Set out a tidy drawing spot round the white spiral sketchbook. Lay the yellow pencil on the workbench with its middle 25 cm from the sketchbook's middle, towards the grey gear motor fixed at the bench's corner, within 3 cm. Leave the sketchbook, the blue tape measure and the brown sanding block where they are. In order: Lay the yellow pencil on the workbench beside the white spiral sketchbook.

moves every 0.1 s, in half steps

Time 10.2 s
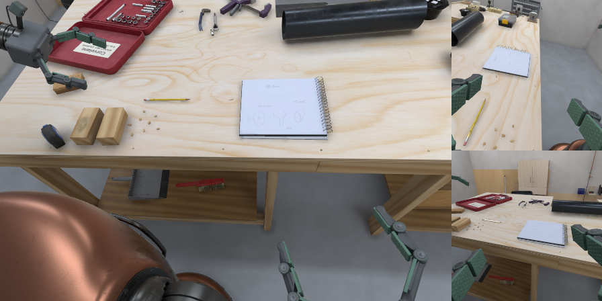C556 R529601284480521596593475526138e511664197 L406600393591541494491505401138e294607333

R500500500500500500460
R494502519497496499460 L502486499501500497500
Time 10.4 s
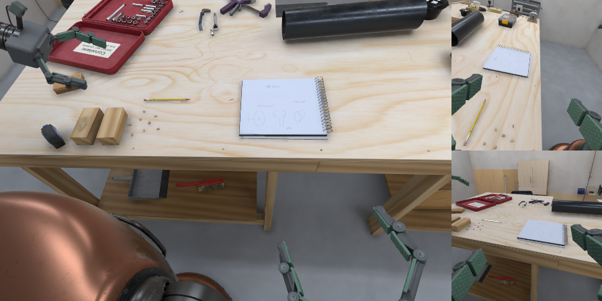C556 R529601284480521596593475526135e511664197 L406600393591541494491505401138e294607333

R482508549494492496460 L504464503499498494500
R469514587489486492460 L507440505499498489500
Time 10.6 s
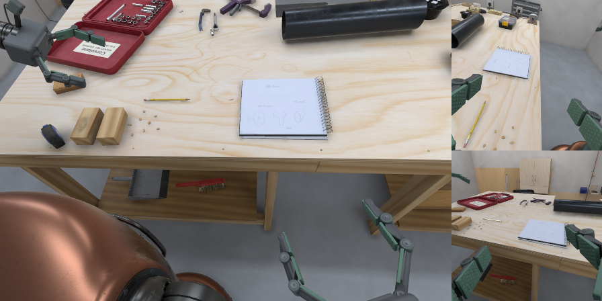C556 R528601288478523595592474528120e512664198 L406597393592540494491506401138e294607333

R458518614486482489460 L508422507500496487500
R453522630484476486460 L511414508501496484500
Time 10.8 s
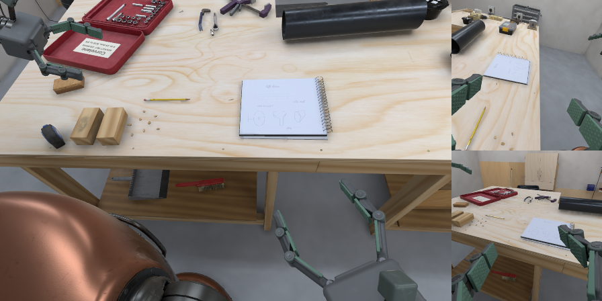C556 R525603297474527592590473534102e518662200 L407591394593536495492506400138e295606334

R451522636481476485460 L511410508500494482500
R448522638481474485460 L510412506500496482500
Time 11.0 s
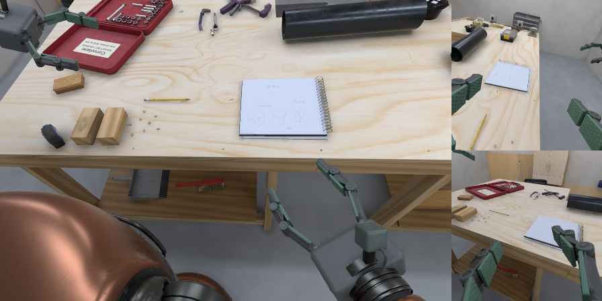C556 R521605307468533589586471541084e528659205 L408584394595532496494506400138e295604335

R448522638480474483460 L510414506500496482500
R448524638481474485460 L507422505501496484500
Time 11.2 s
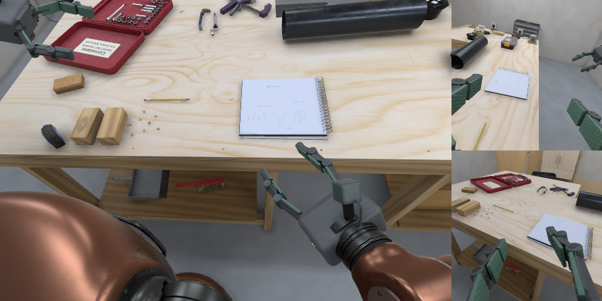C556 R517606318464539585582470549066e539654212 L409578395596528497495507400138e296603336

R448524638480474483460 L505436506
R446524638481474485500 L504454504500498491500
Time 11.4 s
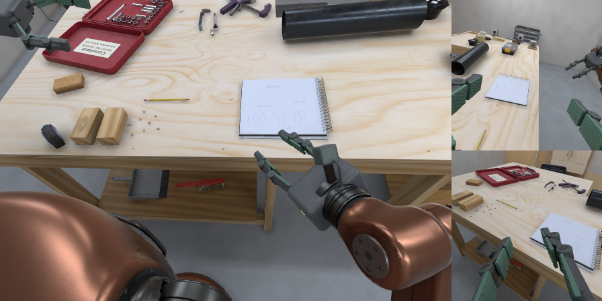C556 R513608328459545580577469556048e549648220 L409573395597525498496507400138e297602336

R446524638480474483500
R443524638481476485500 L501488502
